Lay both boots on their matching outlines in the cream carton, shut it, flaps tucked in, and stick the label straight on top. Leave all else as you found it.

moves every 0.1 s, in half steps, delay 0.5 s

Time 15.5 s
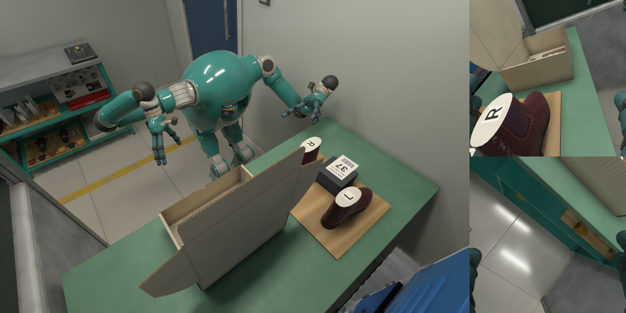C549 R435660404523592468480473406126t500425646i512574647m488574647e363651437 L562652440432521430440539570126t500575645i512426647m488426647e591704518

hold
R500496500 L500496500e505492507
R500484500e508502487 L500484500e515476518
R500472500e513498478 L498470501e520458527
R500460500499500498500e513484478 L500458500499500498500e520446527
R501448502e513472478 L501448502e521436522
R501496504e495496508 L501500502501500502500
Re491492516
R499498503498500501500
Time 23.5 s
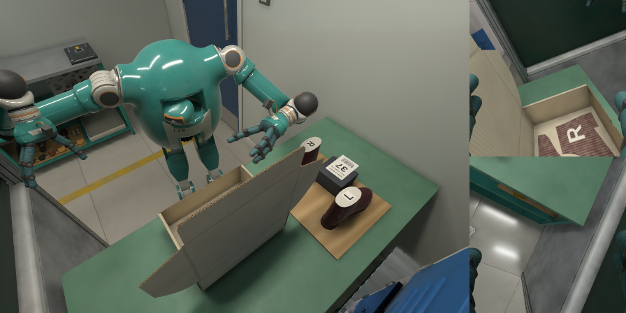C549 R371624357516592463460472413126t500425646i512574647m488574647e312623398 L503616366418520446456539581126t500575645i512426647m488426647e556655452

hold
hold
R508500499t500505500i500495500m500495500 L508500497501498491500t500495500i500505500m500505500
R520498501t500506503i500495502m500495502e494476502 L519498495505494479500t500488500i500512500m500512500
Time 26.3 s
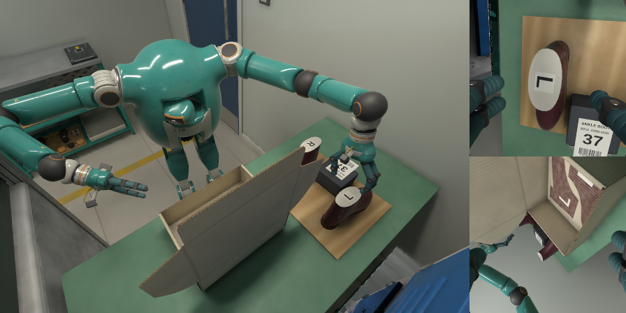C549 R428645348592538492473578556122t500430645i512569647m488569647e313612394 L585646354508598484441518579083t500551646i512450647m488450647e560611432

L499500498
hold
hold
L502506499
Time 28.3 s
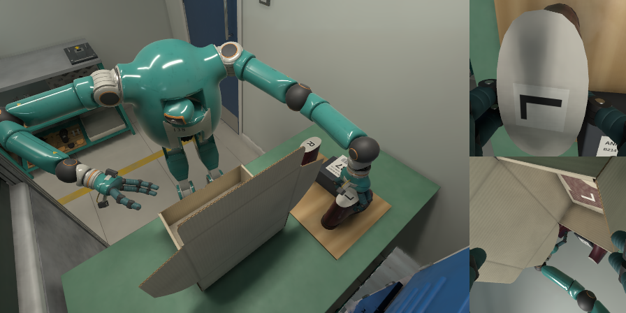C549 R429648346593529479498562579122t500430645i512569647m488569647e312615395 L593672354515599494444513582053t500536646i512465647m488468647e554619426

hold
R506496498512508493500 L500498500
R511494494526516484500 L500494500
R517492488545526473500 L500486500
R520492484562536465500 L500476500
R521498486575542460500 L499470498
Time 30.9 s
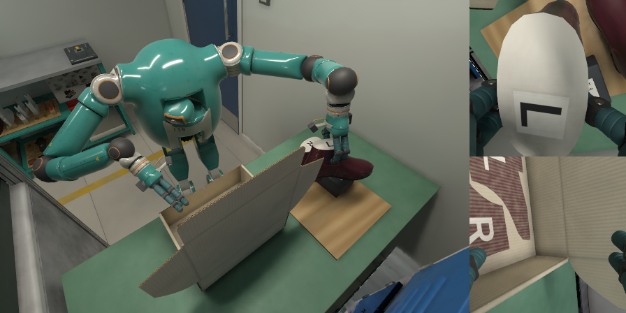C549 R459651343570557457527423441122t500430645i512569647m488569647e350647368 L570637378511598482486519597046t500534645i512470646m488472646e573608459

R534482517533516497500e553490483 L437468478479464537500
R531486516531514497500 L447478483489460540500
R531482514526514497500 L456480490498454541500
R528486513526512497500 L465490498507450544500
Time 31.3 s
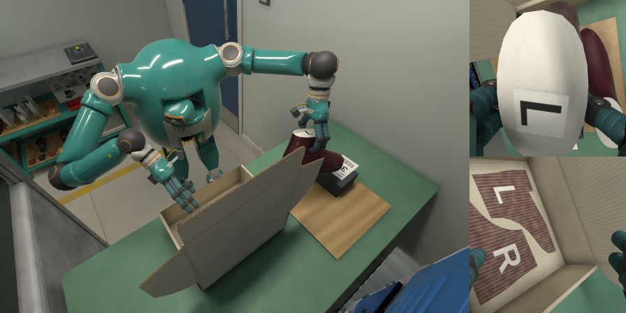C549 R467648347565568468516446418122t500430645i512569647m488569647e366647361 L553630381497595469460527587046t500534645i512470646m488472646e574608463

R526484512525512497500 L472494504515446548500
R526484512525512497500 L476496504520446548500
R528484513525512497500 L475498503521446548500
R528484513526510497500 L477500500522446549500
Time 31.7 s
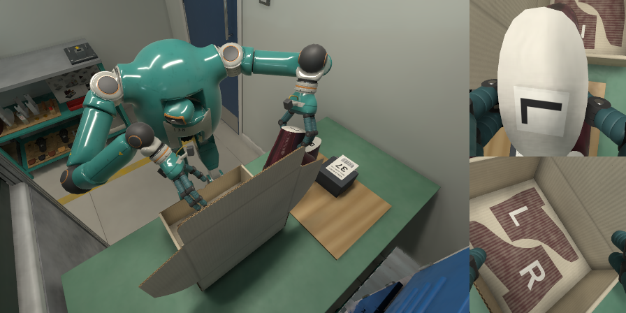C549 R474644351564574478505467406122t500430645i512569647m488569647e377645358 L540624377483588456429520568046t500534645i512470646m488472646e574610463

R528484513530510495500 L478504497524446549500
R531482514535512496500 L476508494524448549500
R534482517537512497500 L473512491523450547500
R537480519544512497500 L469522486524454542500
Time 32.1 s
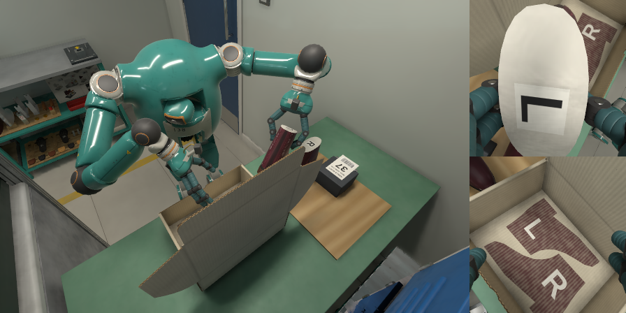C549 R479641353563576486497484401122t500430645i512569647m488569647e384644358 L534624377472586457409490539046t500534645i512470646m488472646e574611463

R537478519547510496500 L469530484519458536500
R529482515539508496500 L474528486514468527500
R521488511527506499500 L482518492509480518500
hold
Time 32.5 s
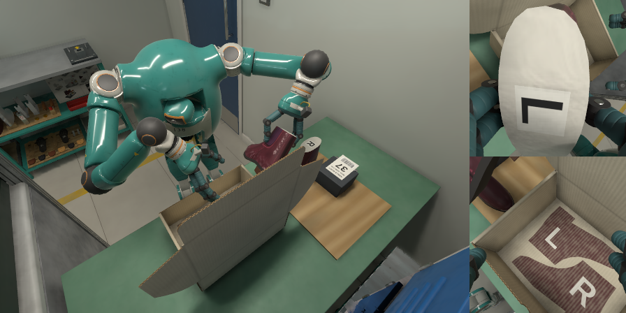C549 R486637357565576498489507401122t500430645i512569647m488569647e392644358 L529625377459581459412453496046t500534645i512470646m488472646e574614463

R503498501 L498500501501498502500
hold
R500500500500500500500
R501500502
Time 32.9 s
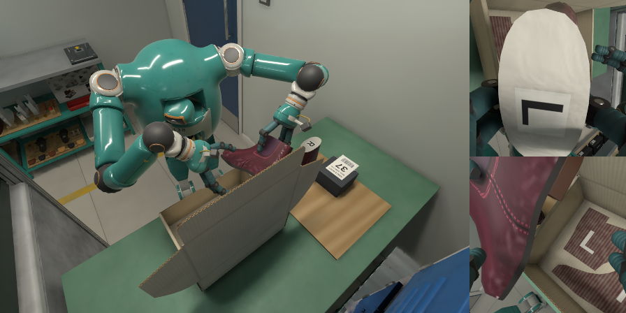C549 R494633361567572519482541410122t500430645i512569647m488569647e402644359 L522631373451575456434435462046t500534645i512470646m488472646e573619463

R505500509497502503500 L501498502501498502500
R512498517493502509500
R525500527486504516500 L501496502498496501500
R534504535483504519500t500505500i500496500m500496500 L501496502498496501500
R534514535486504516500t500513500i500488500m500488500
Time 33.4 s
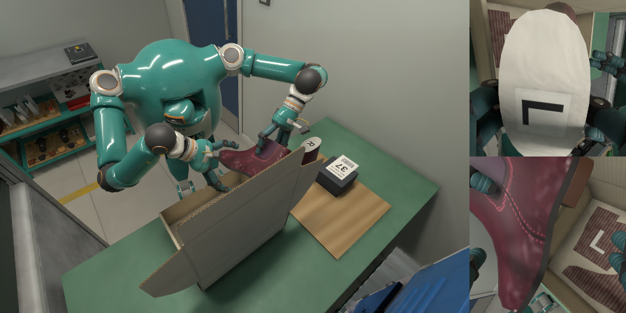C549 R494632361567571521482544412122t500430645i512569647m488569647e403644359 L521632373451575456436434459046t500534645i512470646m488472646e573619463

R531524527493502509500i500488500m500488500 L501496502501498502500
R528530518t500509500i500488500m500488500
R524530515498500501500t500502500i500488500m500488500
R519526512t500492500i500488500m500488500
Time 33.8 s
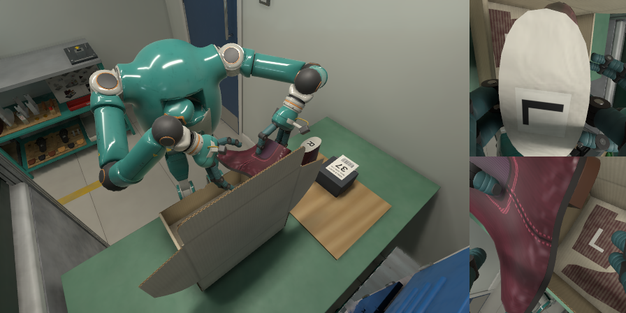C549 R497632365562576516477538410122t500430645i512569647m488569647e407640359 L521632373451575455437434458046t500534645i512470646m488472646e573619463

R514516510500500500500i500501500m500488500
R509506507t500502500i500497500m500498500 L500498500
R506500504t500518501i500489500m500493500
R503496503t500529501i500479500m500486500
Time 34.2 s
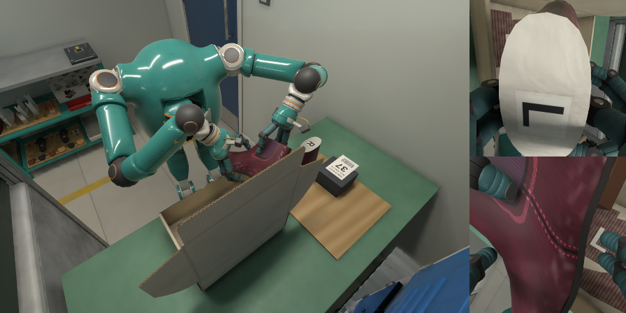C549 R505638371556582510473530408097t500442646i512556647m488555647e415639361 L521631373452575455438434457046t500533645i512470646m488472646e573619463

R503496503t500528500i500476500m500483499
R505494502t500526498i500471498m500478497
R505494502t500526497i500470497
hold
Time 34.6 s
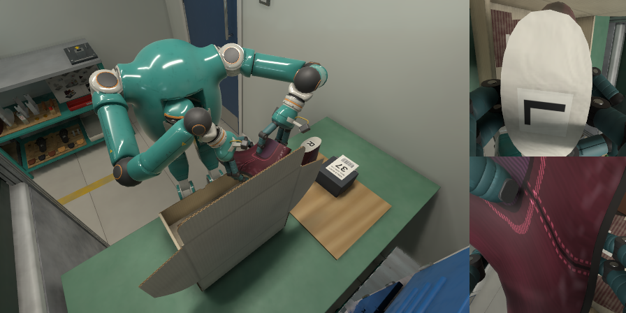C549 R508641372556582510473529408095t500438646i512554646m488546647e416640362 L521631373452575455438434457046t500533645i512470646m488472646e573618464

R503496503t500523498m500478497
hold
hold
hold
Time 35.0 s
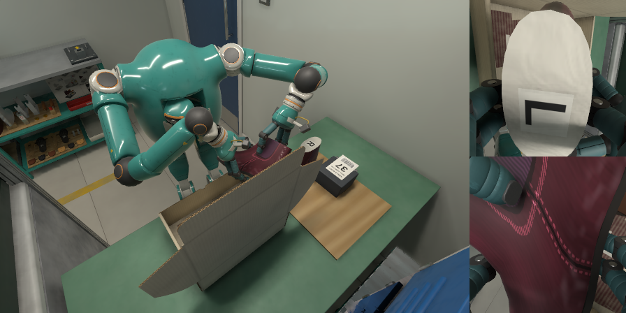C549 R508641373556582510473529408082t500449646i512552646m488544647e417639362 L522631373452575455438434457045t500533645i512470646m488472646e573618463

hold
R500494500 L496502499498500501500t500488497i500511498m500509498
R497494499 L493500498t500499500i500501500m500501500
R494492496 L490498495t500501500i500499500m500499500
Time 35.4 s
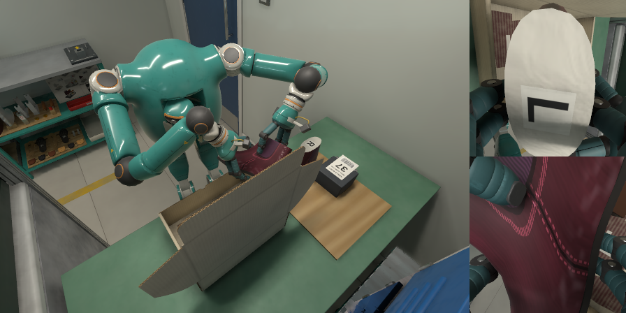C549 R509641373556582509472529408078t500451646i512550646m488542647e417639362 L522631373452575455438435457045t500533645i512469646m488472646e573618463

R491490493 L487498492t500502500i500498500m500498500
R488490491 L485498493t500503500i500498500m500497500
R488490491 L487496492t500507500i500493500m500490500
R488490491t500523498i500475498m500483497 L490490495t500518500i500483500m500479500
R488492491 L498482501t500514500i500481500
R491494493 L509468514t500509500i500487500m500488500
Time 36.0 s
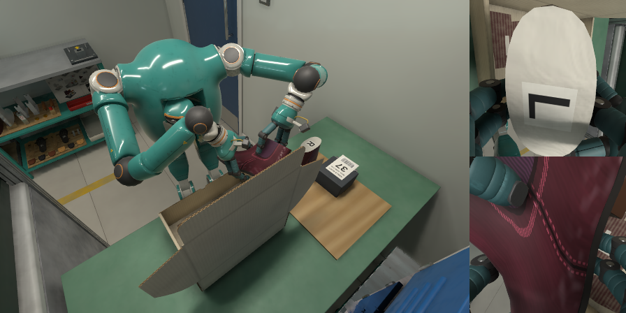C549 R508640372556582510473529408077t500451646i512549646m488540647e416639362 L521630372453575454438434457050t500535645i512467646m488470646e573618462

R492494496 L521456522i500497500m500497500
R494494496496496501500 L530454530500504494500i500502500
R493498492492490503500 L536460534499508485500
R490508484481478507500 L539482533495518470500
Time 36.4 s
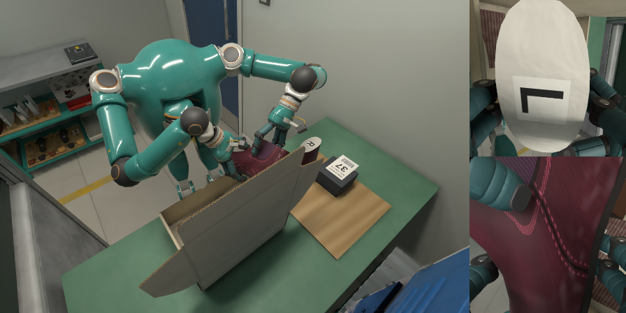C549 R505639370556582510473530408076t500450646i512548646m488539646e414639361 L518629371452575454438434457073t500546645i512456646m488457647e573617460

R490518478472464510500 L543508531494530453500
R490522472467450514500 L548528532494540443500
R487524471464442517500 L550540533498546437500
R488522468463440516500 L552548532503550439500
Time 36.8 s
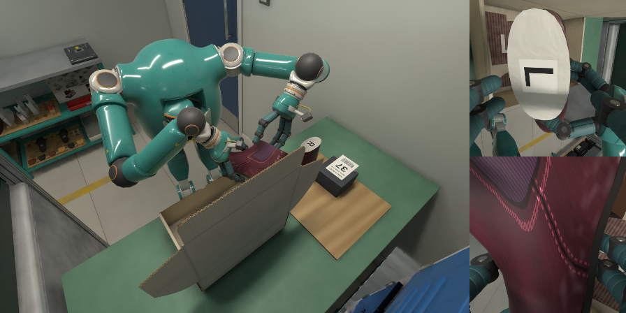C549 R504638369555583510475528407075t500450646i512547647m488538646e413638360 L523620376454576455435436459085t500551645i512449646m488450646e574611464

R490522465463438516500 L553550534510552445500
R492522460466436517500 L557554535516554450500
R495520457471436519500 L558554536520558456500
R496522453473438520500 L560558542525564463500
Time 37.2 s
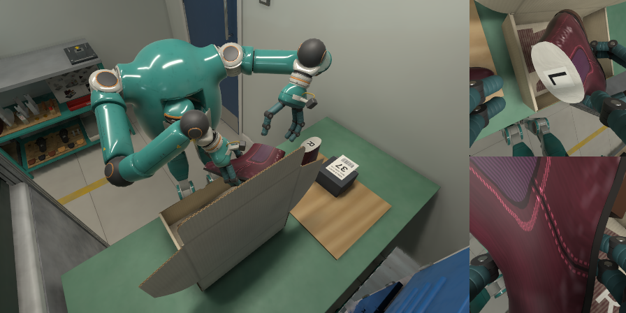C549 R501643364545589506502506400075t500450646i512547647m488538646e412632358 L534623383473587460409463480084t500551645i512449646m488450646e575607468

R495522451476440521500 L561558546530566470500
R494524447478446521500 L560558548533566480500
R495522446482454521500 L556552548535564490500
R497516456487466517500 L544540539528550494500
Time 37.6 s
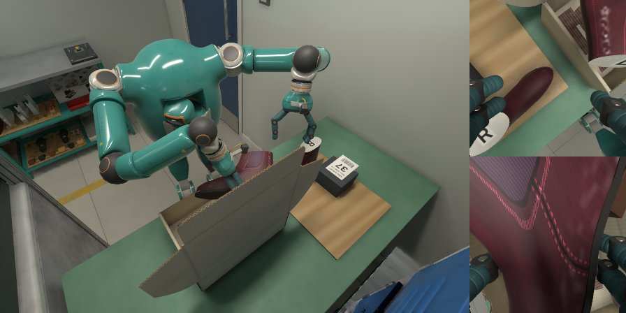C549 R499649356532595499548483414075t500450646i512547647m488538646e413626356 L546634391496596473402501519084t500551645i512449646m488450646e575607471

R499508473493478511500 L529526526518532498500
R498502488 L511514513511516500500
R499498496498498501500
Rt500524498i500478497m500486498
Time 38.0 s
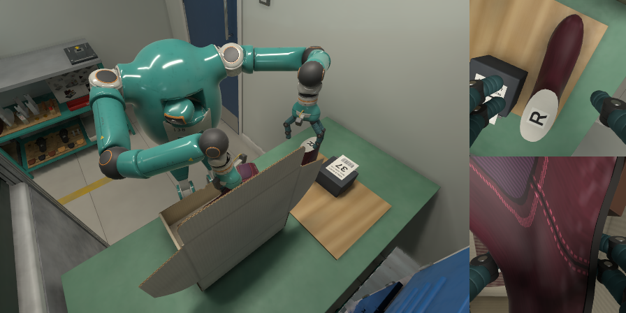C549 R498654346520598493578480441075t500450646i512547647m488538646e416622356 L558645400506599491420510559084t500551645i512449646m488450646e575608474

L500498500
hold
R500496500502500499500 L500500500
R501502497504500494500 L500504500
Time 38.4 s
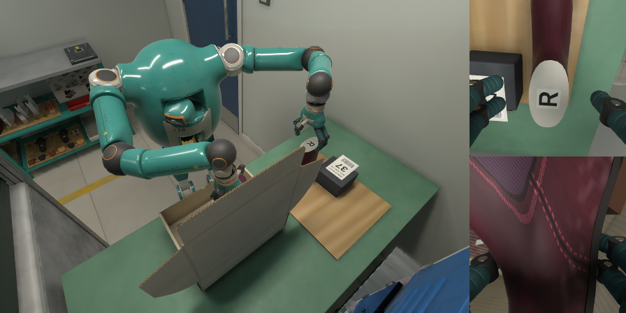C549 R498657339512599490589484458075t500450646i512546647m488538646e419619357 L565652406507600505439501579084t500551645i512449646m488450646e575609475

R502510495508498487500 L500510500
R500526489511498479500t500528495i500472495m500479496 L498520501
R503544484515498471500t500527495i500473495m500478496 L498530501
R503560486514496474500t500526493i500474494m500479495 L500538500
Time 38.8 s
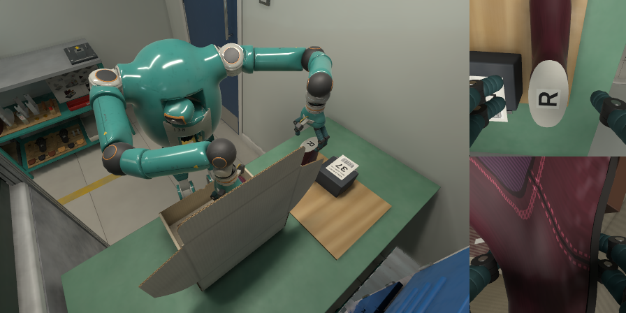C549 R498657339512599489589484458074t500451646i512546647m488538646e419619357 L565652406508600505439501579084t500551645i512449646m488450646e575609475

R503570490508498482500i500475495m500478495 L503542501
R504572494504500492500 L504544501
R506570498 L505542502
R504562501 L503538503t500492500i500509500m500509500
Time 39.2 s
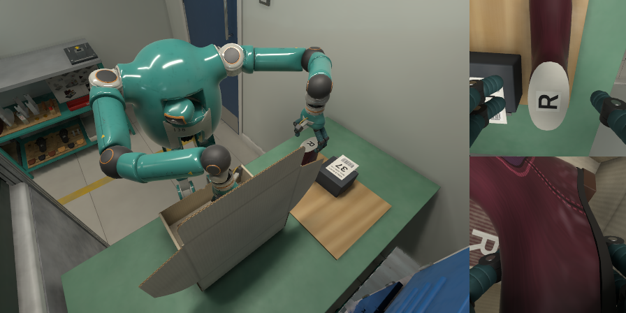C549 R499661337524597495587476457054t500462645i512535646m488530645e412626356 L565655406508600505439501579084t500551645i512449646m488450646e575610476

R503552501 L503530501t500488500i500512500m500512500
R503542501497498499500 L501526502i500512500m500512500
R503538501 L503522501t500493500i500512500m500512500
R501532502t500513498i500489498m500490497e501506504 L503518501t500495500i500512500m500512500
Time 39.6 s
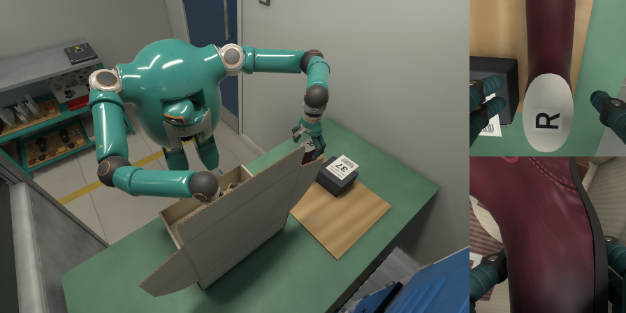C549 R500675334534594501585470457051t500463645i512534646m488528647e410635358 L565664406508600505439501579084t500551645i512449646m488450646e575614477

R501522502t500499500i500501500m500501500e503502501 L501514502t500489500i500512500m500512500
R501512502t500498500i500502500m500502500 L500508500t500489500i500506500m500505500
Rt500498500i500503500m500503500 Lt500501500i500505500m500499500
Rt500497500i500504500m500503500 Lt500496499i500504499m500506499
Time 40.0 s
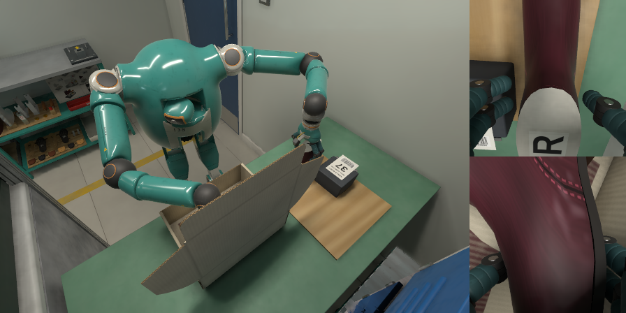C549 R500686334535594501585469457050t500463645i512532646m488527647e410640359 L566671407508600505439501579063t500540645i512460646m488461646e575616477

Rt500493500i500508500m500512500 Lt500486497i500512497m500515497
Rt500484500i500518500m500524499 L501504502t500474493i500518495m500521495
Rt500479499i500519500m500525499 Lt500472492i500519495m500521494
Rt500488499i500513500m500516499 Li500520495m500522494
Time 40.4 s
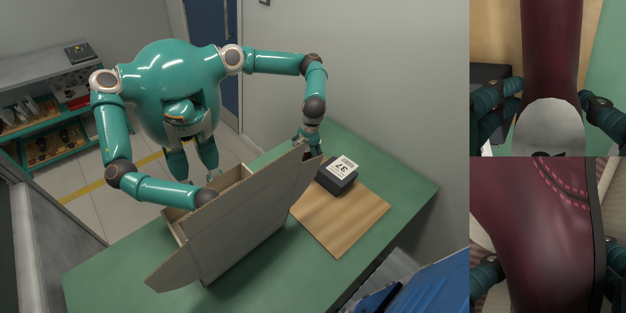C549 R500690334535594501585469457055t500460645i512534646m488530647e410640360 L566673407508600505439501579050t500536646i512470647m488467647e575617477

Rt500499500 Lt500474492m500522494
Rm500505499
Rm500505500
hold
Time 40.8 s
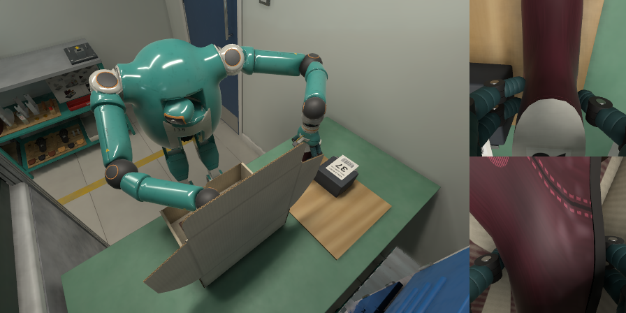C549 R501690334535594501585469457079t500449646i512546646m488545647e410640360 L566673407508600505439501579047t500535645i512472646m488469646e575617477

R502494499t500497500i500504500m500509499 L502498499
R500486500m500509499 L502490499
R500470500m500509499 L502474499
R498452501m500507499 L500454500e503472501
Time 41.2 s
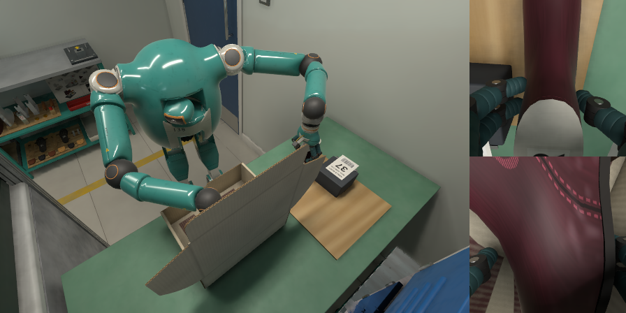C549 R500690334535594501585469457093t500443645i512554646m488553647e410640360 L566673407508600505439501579045t500534645i512473646m488471646e575617478

R499434503 L499436503
R498424505 L499420503
R496416508498496501500m500502499 L498412501498504501500
R495418510496490501500m500499500 L496412499498508501500
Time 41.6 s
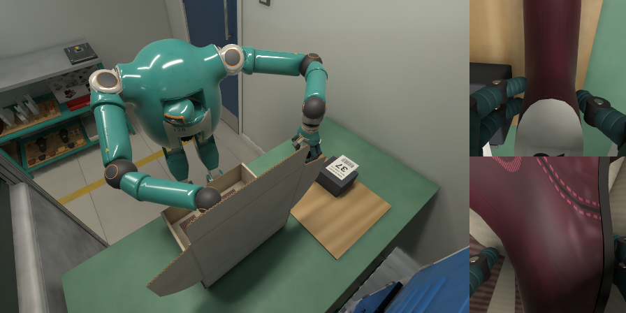C549 R500689334535594501585469457098t500442645i512557646m488557647e410640359 L566673407507600505439501579045t500534645i512473646m488471646e575617478

R494428519489472504500t500491500i500508500m500504500 L488424491498520501500e498468490
R492444526479448507500t500490500i500511500m500506500 L477444478496538499500e497466486
R492462531471430508500t500490500 L468464471494552500500e498476482
R491474533469418509500i500505500m500503501 L462474467494558500500e499492479
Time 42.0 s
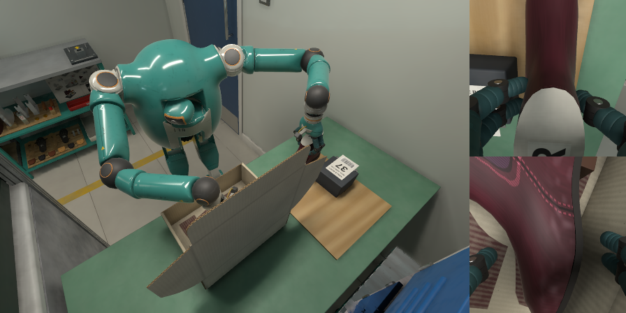C549 R500675335535594501585469458102t500441645i512558646m488562646e409634357 L566660407508600505439501579043t500533645i512475646m488471646e576610477

R490480536469412509500t500498500 L460480466494560502500
R492472537468410505500 L460476466492562501500
R488480538470408505500 L459482470494560500500
R488480536469408503500 L459482470494556500500
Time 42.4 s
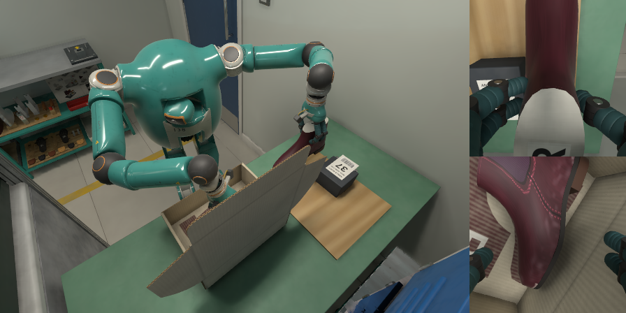C549 R498659340532595498594468488117t500433645i512566646m488567646e409624354 L563644404508600500457504590043t500533645i512475646m488471646e575602474

R490480536468408501500 L461484467492554503500
R490480536468408501500 L461486469493552505500
R490480538467408501500 L461486469491550505500
R488482538464410500500 L459488470491548505500
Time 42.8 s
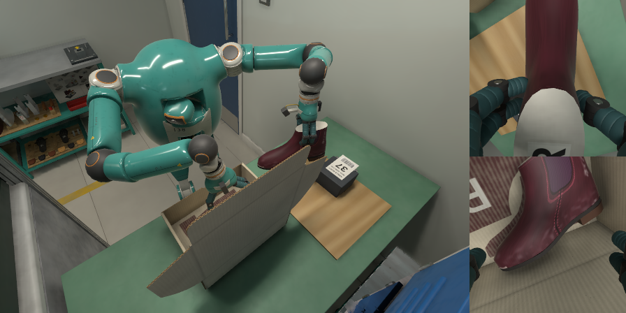C549 R496654346530595494585477547123t500430645i512569646m488570647e407621353 L555640397506600493496508600043t500533645i512475646m488471646e575603470

R488482536463410498500 L461490469491546505500
R489482534459412498500 L461492469492546507500
R490484536455414499500 L462492471491546510500
R491484535453416498500 L462494471490546512500
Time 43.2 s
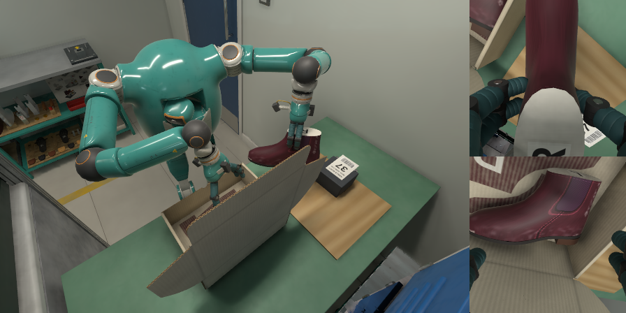C549 R494649355535593491526499597123t500430645i512569646m488569647e401617351 L545637390499599486540514590043t500533645i512475646m488471646e574606462

R493482534450418497500 L463494473490546512500
R491484535448420498500 L463496473490546514500
R493486532444422497500 L462496471489546517500
R494486532438426495500 L460500472486548520500
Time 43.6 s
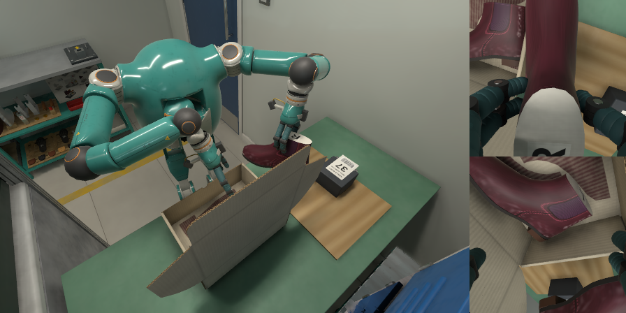C549 R491646363543590488462530588123t500430645i512569646m488569647e396614350 L536635383488598482568522570043t500533645i512475646m488471646e572609455

R496484531438430493500 L461500476485548523500
R496482531438438493500 L462500478484548525500
R497486527446450492500 L467500480485542523500
R499490520464466494500 L476500485489530517500
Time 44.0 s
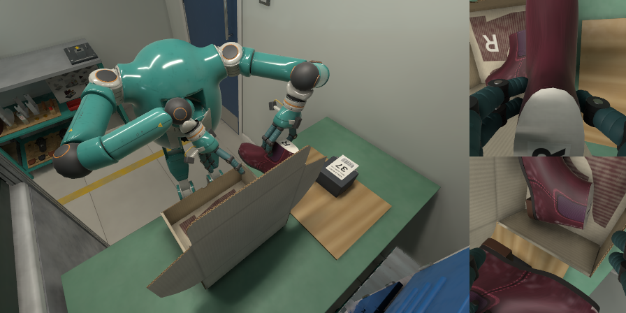C549 R490643370552584484427554542123t500430645i512569646m488569647e392611350 L529634378474595481584532544043t500533645i512475646m488471646e570612451

R500494511480482497500 L487500492493516511500
R501496504491492499500 L495498498498506505500
hold
R500500500
